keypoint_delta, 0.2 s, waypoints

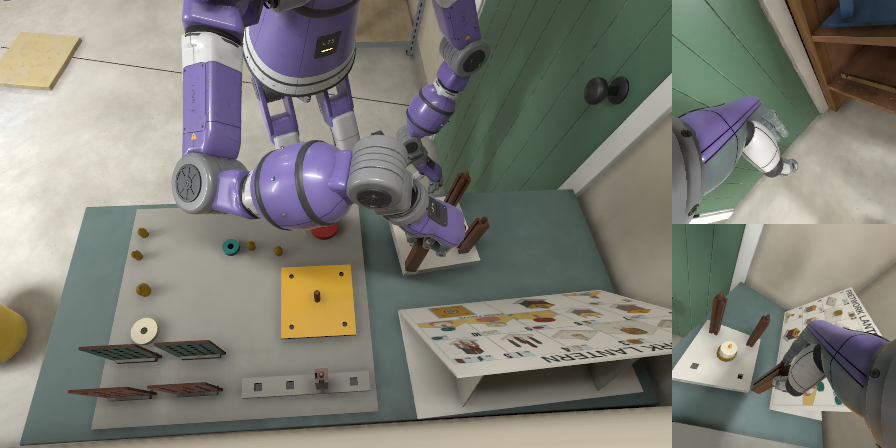R 162 575 270, -1 100 -1, 99 1 -11, 7, tips 15 30 124, 16 60 125, 7 44 63, -10 42 56. L 321 1101 722, -8 100 2, -97 -8 24, 40, tips 15 -19 124, 21 -74 125, 4 -74 125, -12 -75 122. Base. Camera 1572, 2 89 46, 100 -2 0

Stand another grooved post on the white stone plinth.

R512504521505500496492500504t501513497i502489496m500500500r500500500 L500500500496500501504500499t500500500m500500500r500500500 B500500500
